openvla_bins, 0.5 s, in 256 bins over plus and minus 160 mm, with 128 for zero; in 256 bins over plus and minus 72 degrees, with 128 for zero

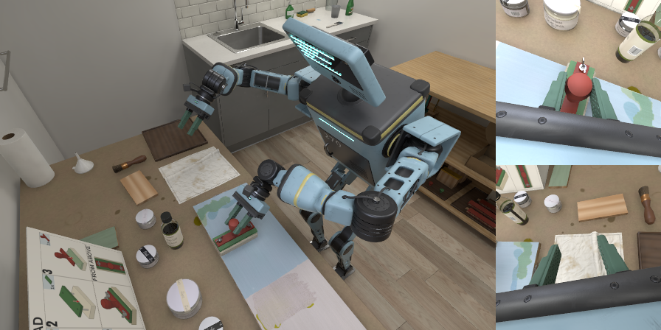R -236 -139 1084, -53 85 6, -69 -47 55, 54. L -47 192 892, -58 81 9, -63 -52 58, 34. Base. Camera 845, -4 -73 -68

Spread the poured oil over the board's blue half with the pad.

128 128 128 128 128 128 126 177 175 72 128 128 128 0 128 128 128
